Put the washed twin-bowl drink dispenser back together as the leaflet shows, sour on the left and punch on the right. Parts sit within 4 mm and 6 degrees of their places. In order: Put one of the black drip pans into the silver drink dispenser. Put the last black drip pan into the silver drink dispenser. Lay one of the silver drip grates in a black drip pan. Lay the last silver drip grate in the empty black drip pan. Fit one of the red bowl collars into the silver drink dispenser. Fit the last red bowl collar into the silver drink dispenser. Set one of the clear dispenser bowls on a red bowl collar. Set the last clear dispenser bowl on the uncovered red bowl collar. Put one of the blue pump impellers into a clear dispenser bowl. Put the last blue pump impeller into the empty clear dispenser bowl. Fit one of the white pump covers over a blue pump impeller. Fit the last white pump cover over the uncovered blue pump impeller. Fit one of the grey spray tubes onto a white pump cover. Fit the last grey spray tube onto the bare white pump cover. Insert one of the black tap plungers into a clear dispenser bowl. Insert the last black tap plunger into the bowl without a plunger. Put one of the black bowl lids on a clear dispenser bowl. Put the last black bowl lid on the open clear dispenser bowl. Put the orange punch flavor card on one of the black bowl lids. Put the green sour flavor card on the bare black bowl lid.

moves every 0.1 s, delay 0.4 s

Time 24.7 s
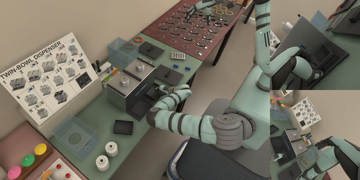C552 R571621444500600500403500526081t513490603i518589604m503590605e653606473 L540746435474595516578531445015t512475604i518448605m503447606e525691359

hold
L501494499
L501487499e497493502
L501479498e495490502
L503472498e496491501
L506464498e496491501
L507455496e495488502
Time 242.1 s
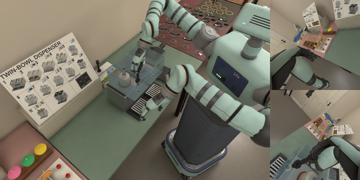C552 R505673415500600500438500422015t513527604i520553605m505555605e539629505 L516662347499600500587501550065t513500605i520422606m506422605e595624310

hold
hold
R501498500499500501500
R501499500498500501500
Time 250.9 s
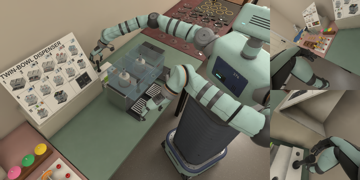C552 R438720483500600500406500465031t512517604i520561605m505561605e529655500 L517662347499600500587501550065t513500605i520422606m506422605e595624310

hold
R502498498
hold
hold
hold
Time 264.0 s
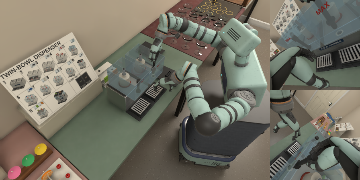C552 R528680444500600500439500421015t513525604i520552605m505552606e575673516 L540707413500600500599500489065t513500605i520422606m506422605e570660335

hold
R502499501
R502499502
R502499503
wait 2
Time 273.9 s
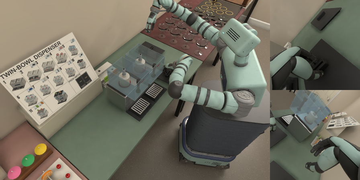C552 R527692531500600500439500421027t512520604i520559606m505559605e602685554 L559746480500600500583500444014t513475604i520449605m505449605e554688397

hold
hold
hold
hold
hold
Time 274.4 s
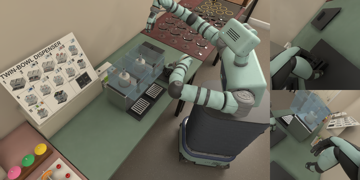C552 R527692531500600500439500421027t512520604i520559606m505559605e602685554 L559746480500600500583500444013t513475604i520449605m506449605e554688397

L501496499
L501488499
L501479499
L500466500
L500455500
L500448500500501500500
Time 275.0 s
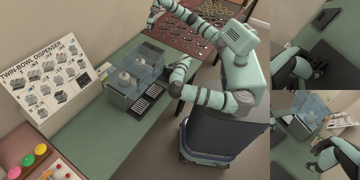C552 R527692531500600500439500421027t512520604i520559606m505559605e602685554 L559746480500600500583500444013t513475604i520449605m506449605e554688397

L499445500t502484495
L499444501
L500444501500501500500
L500444501
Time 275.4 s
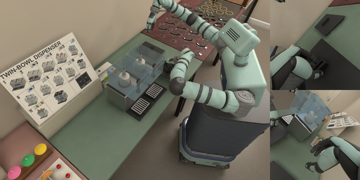C552 R527692531500600500439500421027t512520604i520559606m505559605e602685554 L559732481500600500583500444013t513475604i520449605m506449605e555679397

L499445500
L497445497500501500500
L494447495
L490453490e505488495
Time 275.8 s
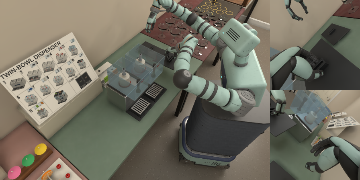C552 R527692531500600500439500421027t512520604i520559606m505559605e602685554 L558708481500600500582500443013t513475604i520449605m506449605e558664395

L486460485e501494490
L480469481500501500500e499497486
L475475476
L470484471500501501500
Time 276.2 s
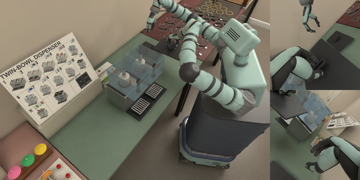C552 R527692531500600500439500421027t512520604i520559606m505559605e602685554 L557685481500600500581500442013t513475604i520449605m506449605e562652394

L466490466
L463496463
L462499462500501500500
L463500461
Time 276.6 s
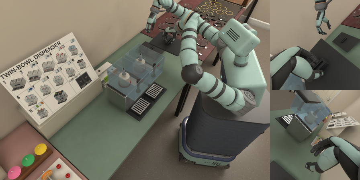C552 R527692531500600500439500421027t512520604i520559606m505559605e602685554 L548671473501600500581499441013t513475604i520449605m506449605e563650388

L465501460
L466501459500501500500
L466501458
L467501458
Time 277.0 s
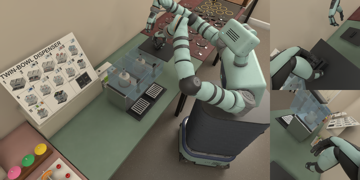C552 R527692531500600500439500421027t512520604i520559606m505559605e602685554 L531669458500600500580500440013t513475604i520449605m506449605e559655375

L468501458
L469500460
L472500464
L478500472
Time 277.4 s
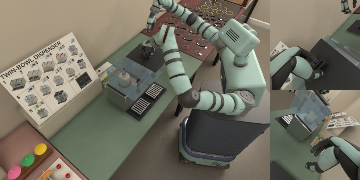C552 R527692531500600500439500421027t512520604i520559606m505559605e602685554 L515670440500600500579500439013t513475604i520449605m506449605e557661364

L485499481
L494499491
L500498497t502483495i498507498
hold
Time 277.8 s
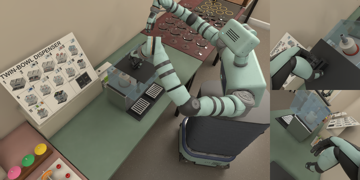C552 R527692531500600500439500421027t512520604i520559606m505559605e602685554 L501671423501600500579500439013t513475604i520449605m506449605e557665358

hold
hold
L501498500500501500500
L499498503
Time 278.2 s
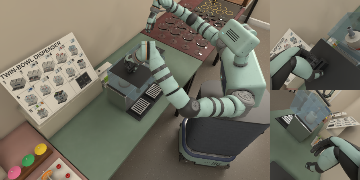C552 R527692531500600500439500421027t512520604i520559606m505559605e602685554 L496671417500600500579500439013t514475604i520449605m506449605e557666357

L496498509500501500500
L493500514500502501500
L491503517500503501500
L492505515500503500500
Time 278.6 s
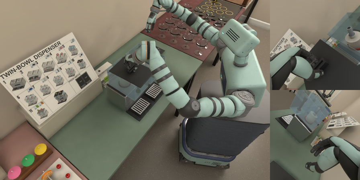C552 R527692531500600500439500421027t512520604i520559606m505559605e602685554 L496671418500600500579500438013t514474605i520448605m506449605e557666357

L496507509
L500505504
L501501500
hold
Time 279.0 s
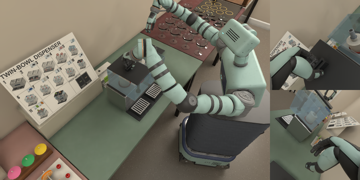C552 R527692531500600500439500421027t512520604i520559606m505559605e602685554 L493672423500600500577500436013t514474605i520448605m506449605e556666364

hold
hold
hold
Lt500484494i499508497
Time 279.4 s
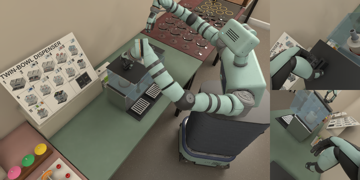C552 R527692531500600500439500421027t512520604i520559606m505559605e602685554 L491675426500600500576500435013t514474605i520448605m506449605e555667367

L503499499
hold
hold
hold
L501497498
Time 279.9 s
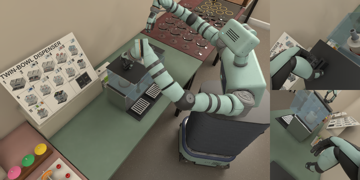C552 R527692531500600500439500421027t512520604i520559606m505559605e602685554 L491675426500600500576500435013t514474605i520448605m506449605e555667367

L501497497500499501500
hold
L502498498500499500500
hold
hold
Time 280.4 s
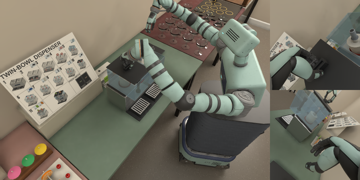C552 R527692531500600500439500421027t512520604i520559606m505559605e602685554 L491675426500600500576500435013t514474604i520449605m506449605e555667367

hold
hold
L502499500
L502501500
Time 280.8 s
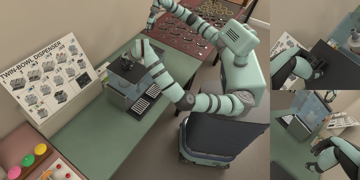C552 R527692531500600500439500421027t512520604i520559606m505559605e602685554 L491675426500600500577500436013t514474604i520449605m506449605e555667366

L501503499
L501503498
L502503498
hold
L501498499
hold
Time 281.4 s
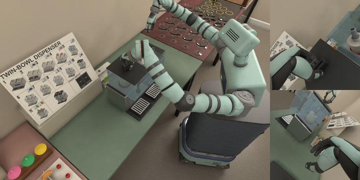C552 R527692531500600500439500421027t512520604i520559606m505559605e602685554 L491677426500600500577500436013t514474604i520449605m506449605e555668366

hold
L502498499
hold
hold
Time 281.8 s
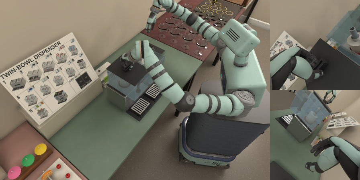C552 R527692531500600500439500421027t512520604i520559606m505559605e602685554 L491677426500600500577500436013t514474604i520449605m506449605e555668366

L502494499
L502490499
hold
hold
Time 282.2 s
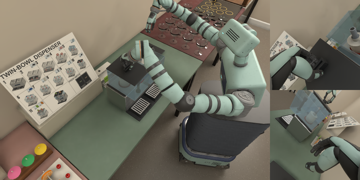C552 R527692531500600500439500421027t512520604i520559606m505559605e602685554 L491677426500600500577500436013t514474604i520449605m506449605e555668366

L502498499
hold
L501498499499499501500
hold
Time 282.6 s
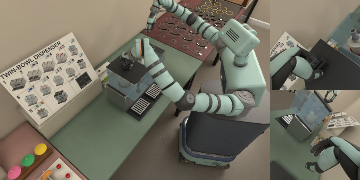C552 R527692531500600500439500421027t512520604i520559606m505559605e602685554 L491675426500600500577500436013t514474604i520449605m506449605e555667366

L502499498499499501500
L502501498499499501500
L502502499
L502502499
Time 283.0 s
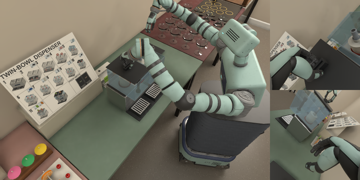C552 R527692531500600500439500421027t512520604i520559606m505559605e602685554 L491675426499600499577500437013t514474604i520449605m506449605e555667367

L501502498
L501502499
L502502499
hold
